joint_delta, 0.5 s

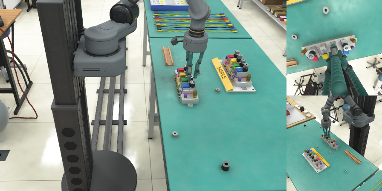R joints -53 74 29 121 -9 34 -60, 452 12 87, 1 0 -100, 49 -87 0, 26. Torso joints 803. Base. Camera 165 -1079 759, 5 81 -58, 100 -5 3

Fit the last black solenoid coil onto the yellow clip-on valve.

R507494481498493524492508 B500500500
